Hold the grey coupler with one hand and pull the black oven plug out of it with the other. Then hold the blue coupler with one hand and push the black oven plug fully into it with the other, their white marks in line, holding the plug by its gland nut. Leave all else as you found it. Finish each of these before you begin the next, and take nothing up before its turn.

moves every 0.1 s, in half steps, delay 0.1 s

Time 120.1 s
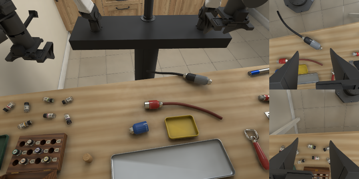C555 R405607365498600500600502501075 L576589378501600500600499501075

hold
L497504497502508501500
L493508489503520503500
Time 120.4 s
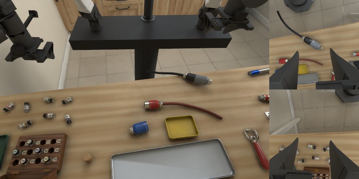C555 R405607365498600500600502501075 L576589378501600500600499500075

L492516480506540506500
L494524475508562507496
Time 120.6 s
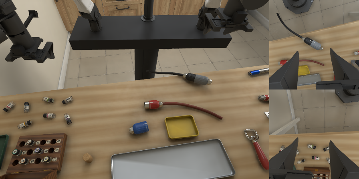C555 R405607365498600500600502501075 L576589378500600501600500494075

L496530471509578510500
L496532469510586512500
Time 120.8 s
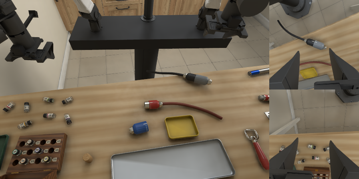C555 R405607365498600500600502501075 L576593375498600506594504466071

L496532464509588516500
L495532462508588518496
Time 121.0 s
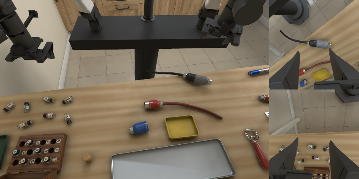C555 R405607365498600500600502501075 L576595373497600509585507448071

L495534462508588520500
L497534463508586520500
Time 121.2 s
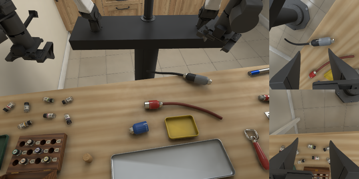C555 R405607365498600500600502501075 L576597370494599513566513426067

L500534464507586522500
L502534465506584525497
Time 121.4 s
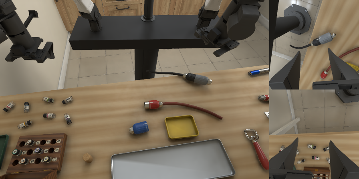C555 R405607365498600500600502501075 L576601367493598517543519411067

L502540465505584527500
L503552467504584529500
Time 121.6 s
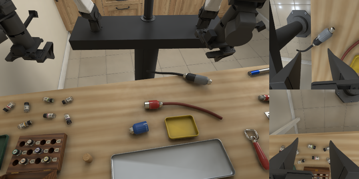C555 R405607365498600500600502501075 L576604364490597521515522404064

L503562467502580529500
L503568469502574529500
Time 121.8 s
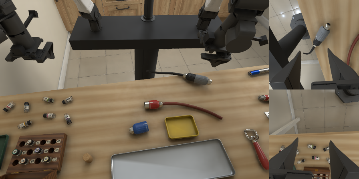C555 R405607365498600500600502501075 L576608360488596525486523404064

L501574479504560523500
L500576489505540517500
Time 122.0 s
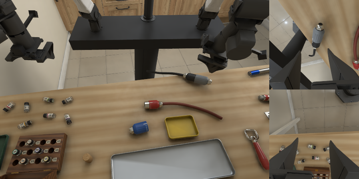C555 R405607365498600500600502501075 L576613357486595528462521410064

L499566497503522510500
L500550500
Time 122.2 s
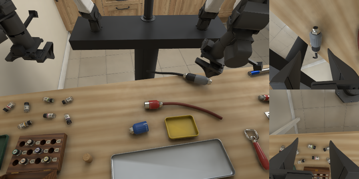C555 R405607365498600500600502501075 L576619356485594530451520415064

L501532503
L501522503
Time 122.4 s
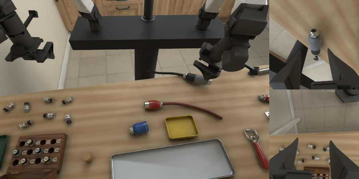C555 R405607365498600500600502501075 L576623356485594530449519416064

hold
hold
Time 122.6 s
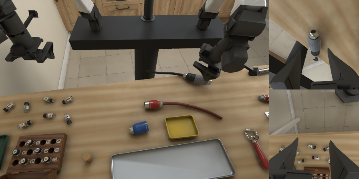C555 R405607365498600500600502501075 L576623356485594530449519416064

L502512505504500501496
L499512508498502499500
